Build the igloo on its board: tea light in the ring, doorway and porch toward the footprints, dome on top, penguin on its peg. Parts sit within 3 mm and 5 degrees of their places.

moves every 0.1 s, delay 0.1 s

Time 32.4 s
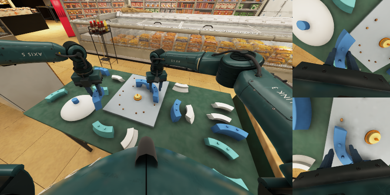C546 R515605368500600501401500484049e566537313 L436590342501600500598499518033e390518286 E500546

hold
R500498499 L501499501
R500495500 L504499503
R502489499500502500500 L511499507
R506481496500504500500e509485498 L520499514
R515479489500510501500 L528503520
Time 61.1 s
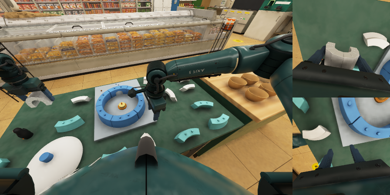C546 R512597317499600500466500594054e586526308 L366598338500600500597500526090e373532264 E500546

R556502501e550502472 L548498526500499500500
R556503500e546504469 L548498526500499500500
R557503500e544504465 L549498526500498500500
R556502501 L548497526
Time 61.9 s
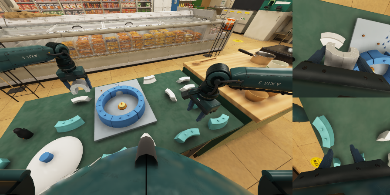C546 R561599318500600500465500594054e624531278 L408596361499600500595500530090e390528289 E500546

R556503501 L548497526501499500500
R555503501 L548499526501499500500
R551503500 L548499527
R543503500 L547502526500498500500
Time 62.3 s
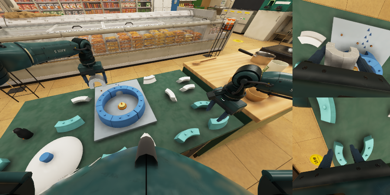C546 R585600318500600500465500594054e633535261 L429595372500600500595500532090e406529302 E500546

R529503500 L544505524
R516501500 L536507520501499500500
R507500500 L523507513
L511504507
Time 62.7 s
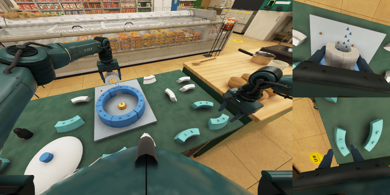C546 R599601318500600500465500594054e635537253 L447597382500600500594500534090e427534311 E500546

L504501503
L501500501
hold
hold
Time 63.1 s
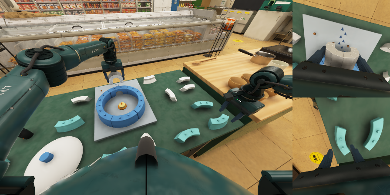C546 R599601318500600500465500594054e635538252 L451598384500600500594500534090e432536312 E500546

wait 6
L500499499
hold
hold
L500500500
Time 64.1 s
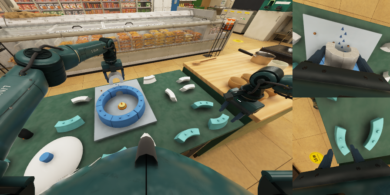C546 R599601318500600500465500594054e635537253 L450598384500600500594500534090e431535312 E500546

hold
L500503500
L500506500499500500500
L499515500
L500524500
R499504501 L499526500
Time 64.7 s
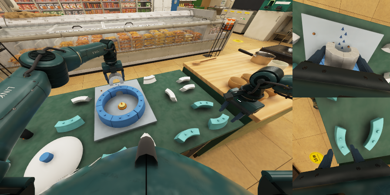C546 R599601318500600500465500594054e635538253 L450601384500600499594500534090e433538312 E500546

R499508501501500500500 L500524500
R498516500 L500518500
R498523500 L500513500
R499523501e498500505 L500509500
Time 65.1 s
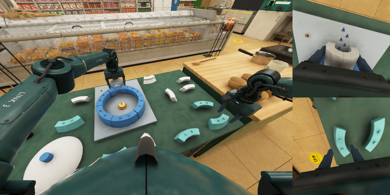C546 R599605318500600501465499594054e635538253 L450611384500600499594501535090e434543312 E500546

R499519500e499499504 L501508500
R500512500 L500505501
R500507500
L500501500
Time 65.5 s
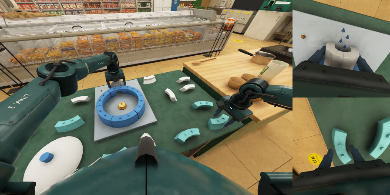C546 R598613319500600501465499594054e634538255 L450615384500600499594501534090e436546312 E500546

hold
hold
R500500500500500501460
R500500500500500501460
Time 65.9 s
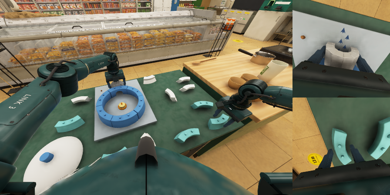C546 R598614319500600501465499594054e634538256 L450615384500600500594500534090e436546312 E500546

R501500500500500500460
R500500500500499500460
R500500500500499500464
R500500500500500500500
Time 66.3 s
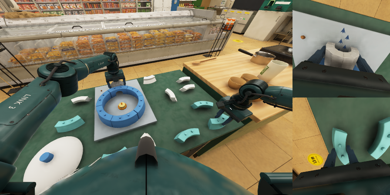C546 R598614319499600501464499593033e634539255 L450615384500600500594500535090e436546312 E500546

hold
hold
L500501499500500500517
hold
hold
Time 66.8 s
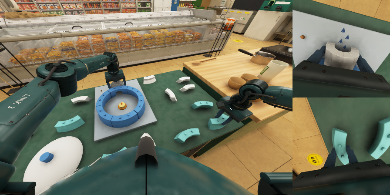C546 R598614319499600501464499593033e634539255 L450615384500600500594500535097e435546312 E500546

hold
R500499500 L500499500
R500495500 L500496500
R500487500 L500488500
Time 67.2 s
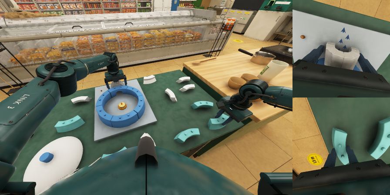C546 R598614319499600501465499593033e634539255 L450615384500600500594500534107e435546312 E500546

R500474501 L500475500
R497463501 L498465498500498500500
R491459501500499500500 L495462493499495500500
R480465501500497500500 L489467485499490500460
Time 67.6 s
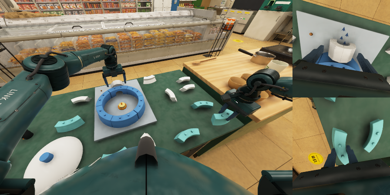C546 R597601319499600502464498593033e635537253 L450604383500600500593500537107e432540312 E500546

R465477503500495499500e493487521 L480479474500481500460e453471484
R453489504500494499500 L472491464500475500460
R446495504500494500500 L469498457499471500461
R444498504499493501500 L469502455500469500500
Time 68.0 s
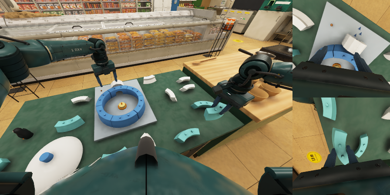C546 R581592320500600502457499590033e632532262 L441595371500600500579500562080e414528306 E500546

R444497505500493501500e475486543 L469504454500469500500
R444497505500493500500 L468505454499469500500
R444497504500493500500 L468506455499469499500
R444498504500493501500 L468506455500469500500
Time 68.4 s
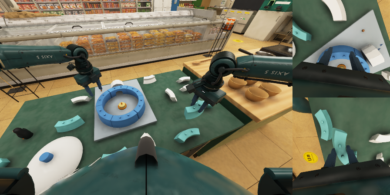C546 R557591322501600501448500585033e622527280 L428597352500600500543500590054e393524291 E500546

R443498505500492501500 L468506455500469500500
R444497505500492501500e457491535 L469506456499469500500e468514455
R444498504500493500500 L468506456499469500500
R444497505501493500500 L469506456499470500500
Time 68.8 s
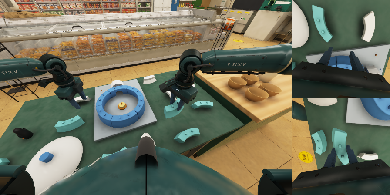C546 R532590324500600500439500579033e605524296 L414599332500600501498499600054e378527272 E500546

R444498504500493501500 L472506460500472500500
R445497505500493501500 L476505467500477500500
R444498505500493500500 L484504478499485500500
R445498505501493500500e449498512 L492502488499492500500
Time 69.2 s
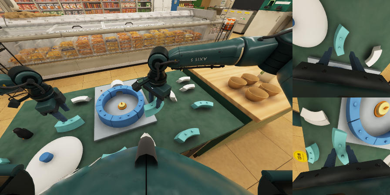C546 R508589325500600500431500572033e583523308 L403601316500600501461499592054e369535252 E500546

R449499505501493501500
R457499504500494501500 L499500499
R471500502500496500500
R486501501
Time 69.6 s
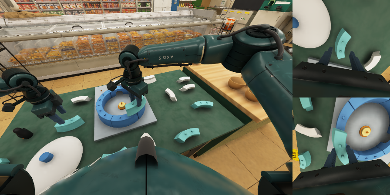C546 R487589327500600500424500566033e562523312 L402602314500600501457500590054e368536248 E500546

R495500501
R499500501500500501500
hold
hold
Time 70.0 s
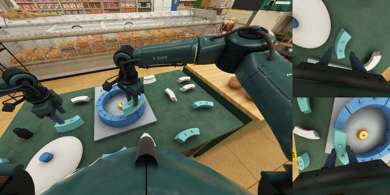C546 R485589327499600500424499565033e558524312 L402602315500600500457500590054e368536248 E500546

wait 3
R500501500501499500500
R500503501
R500507501 L500504500
R499510500501500500500 L499510500
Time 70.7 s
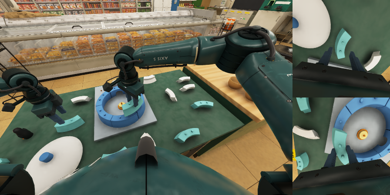C546 R485590327499600501423499564033e559524312 L402602315500600500457500590054e368536248 E500546

R499509500 L498518500500499501500
R500507500 L498524500
R500506500 L499523500501500500500
R500505500 L499518500
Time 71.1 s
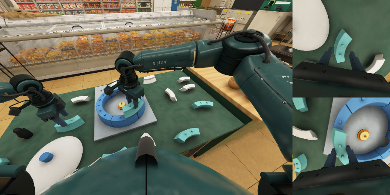C546 R485594327499600502423498564033e558526312 L401609315499600500456499590054e368537250 E500546

R500503500 L500511499
R500502500 L500505500
hold
hold
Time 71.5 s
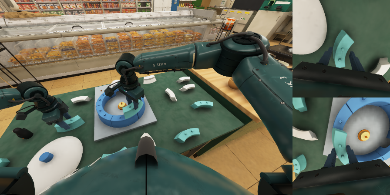C546 R485595327499600502423498564033e558527312 L401614315499600501457499590054e368538250 E500546

L500500500500500500460
L500500500500500500460
L500500500500500500460
L500500500500500500460
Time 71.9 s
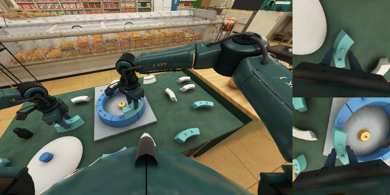C546 R485595327499600501423498564033e558527312 L401614315499600501457499590042e368538250 E500546

L500500500500500500466
hold
hold
hold
R500500500500500500500
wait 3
R500500500500500500516
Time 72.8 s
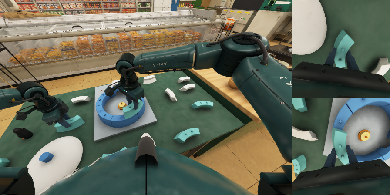C546 R485595327499600501423498564033e558527312 L401614315499600501457499590033e368538250 E500546

hold
hold
hold
R500499500 L500499500
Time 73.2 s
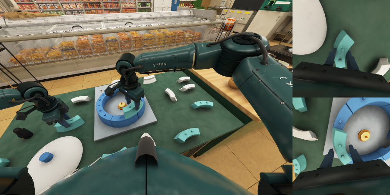C546 R485595327499600501423498564049e558527312 L401614315499600501457499590033e368538250 E500546

R500497500 L500496500
R502492499 L500488501
R507483498501501500500 L500476500
R515479494500503500500 L501465501500501500500
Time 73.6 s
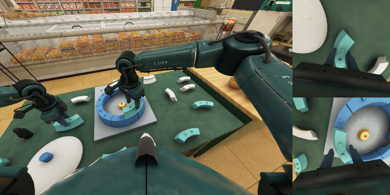C546 R486592327499600501424498564049e559526312 L401611315499600501457499590033e368537250 E500546

R529484488500506500500 L503459503500504500500
R540494484500508500506 L506463507499510500500
R547503482499510500500 L512475512499520500500
R549509481499511500500 L516486517500528500500
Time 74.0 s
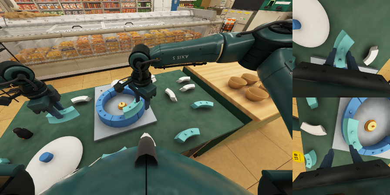C546 R499587322499600502430498571054e571521310 L403595317500600501467499594033e368536249 E500546

R550513480499511500500 L519493520500533500500
R550514479499511499500e546502482 L520496521500535500500
R550514479499511499500e546502478 L521497521500535500500
R550514480499510500500e545505474 L520497521501535500500
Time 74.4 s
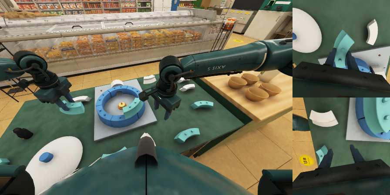C546 R521593313499600501443498582055e592522304 L411592325500600500516500599033e371531260 E500546

R550514480499510500500 L520497521501536500500
R548513480499510499500 L520497521500536500500
R545513481499510499500 L521497521500535500500
R538511485499508499500 L521497521500535500500
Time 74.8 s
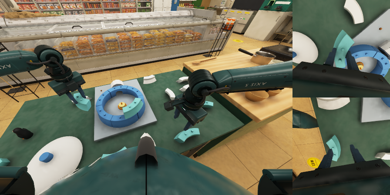C546 R542598305499600501456499590055e612526291 L420591334500600500564500577033e377528272 E500546

R525507490500505500500 L520497521501536500500
R513503495500503500500 L520497522501536500500
R505501498 L520497522500536500500
L520497521500536500500e520495522
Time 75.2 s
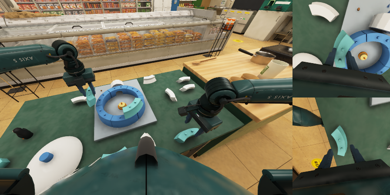C546 R551601301499600501463499593055e622530280 L429589344500600501594500534033e384527282 E500546

L520498521500536500500
L520498521501535500500
L521499521500535500500
L520499521500535500500
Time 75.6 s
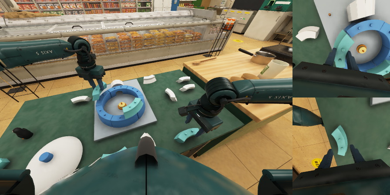C546 R552601301499600500463499593055e622529280 L437588353500600500598500481033e393526291 E500546

L519501519500533500500
L515502516501527499500
L510503511501518499500
L505502506501510500500
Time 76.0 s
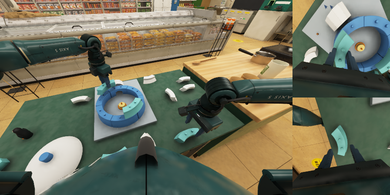C546 R552601301499600500463499593055e622529280 L445589361500600500581500441033e401527299 E500546

hold
L501500500500501500500
hold
hold
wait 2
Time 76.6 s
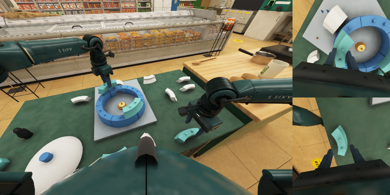C546 R552601301499600500463499593055e622529280 L446589361500600501577500436033e403528300 E500546

hold
L499501500
R500501500 L499503500
R500505500 L499507500499500500500
R500510500 L499510500
R499517500 L500510500
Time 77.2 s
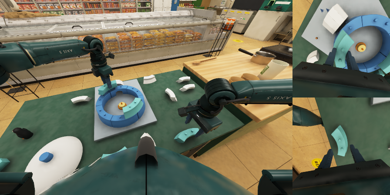C546 R552602301499600500463499593055e622530280 L445592361500600500577500436033e403529300 E500546

R499523500500500499500e496506508 L500507500
R500523500e495506508 L500506500
R500518500 L500505500
R500511499 L500504500
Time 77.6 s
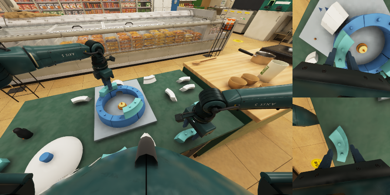C546 R551612301501600500463500593055e620533283 L445595361500600500577500436033e403530300 E500546

R500505500 L500502500
hold
hold
hold
R500500500500501500460
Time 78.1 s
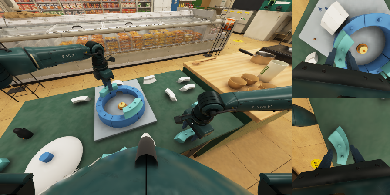C546 R551614301500600500463500593055e620534284 L445596362500600500577500436033e403531300 E500546

R500500500500501500460
R500500500500500500460
R500500500500500500460
R500500500500500500467
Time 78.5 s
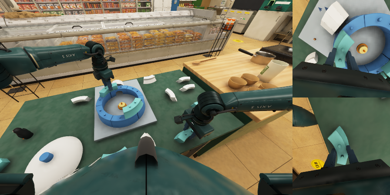C546 R551614301500600500463500593033e620534284 L445596362500600500577500436033e403531300 E500546

hold
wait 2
L500502500500500500516
hold
hold
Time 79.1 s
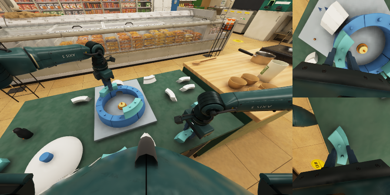C546 R551614301500600500463500593032e620534284 L445596362501600500577500436040e403531300 E500546

hold
R500498500 L500498500
R500495500 L500495500
R500485500 L501489498500501500500
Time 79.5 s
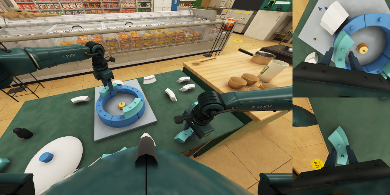C546 R551613301500600500463500593032e620534283 L445596362500600500577500436049e403531300 E500546

R499471500 L502481495500503500500
R499461502500502500500 L506479486500508500500
R499458505500506500500 L512483473500514500500e490488491
R498465510500515500500 L517491463500519500506e488489489
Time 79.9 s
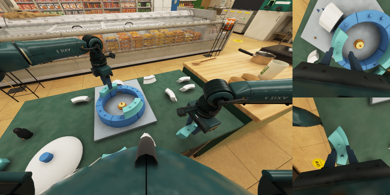C546 R551600302500600501465499594033e621530281 L447588357501600500571500430049e402528299 E500546

R496477516500525500500e494486504 L520497456500523500500
R495487521500532500500e490489509 L522500453499525500500
R494493523500535500500e490492511 L522502452499525500500
R494494524500536500500e490494511 L522502452499525500500
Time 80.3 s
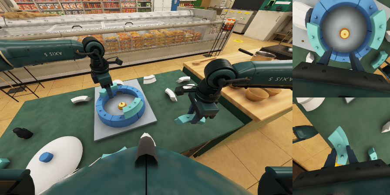C546 R549591309500600500504500600033e619524282 L456587338500600500543500410055e397525294 E500546

R494495523500537500500e491495510 L522502453500525499500
R494494524501537500500e490495510 L522502453500526499500
R494494524501537500500e489494510 L522503452499526500500
R494494524501537500500e488494510 L522508454499524500500
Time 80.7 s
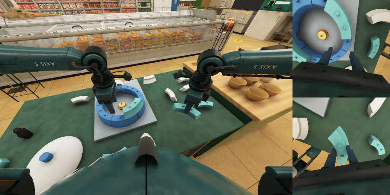C546 R547588319500600500556500583033e615522287 L466588318500600501506501400055e395524293 E500546

R494494524500537500500e488495510 L520514457499522500500
R494494523500537500500e488495510 L517521463499520500500
R494495523500537500500e488493509 L514527469500517499500
R495495524501537500500 L510526477500512499500
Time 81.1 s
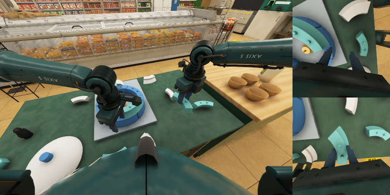C546 R544586329500600500591500541033e609519292 L474595301500600501474501403055e400525297 E500546

R494494524501537500500 L506517486499507500500
R494494523500536500500 L503509494
R495494521500534500500 L501503498500501500500
R496495517500527500500
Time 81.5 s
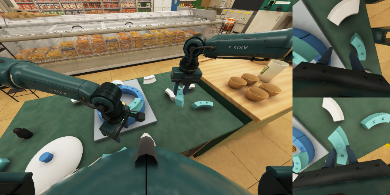C546 R542584339499600500599500487033e603517296 L476602296500600500466500406055e404529300 E500546

R497497511500517500500
R499499505500509500500
R500500502
hold
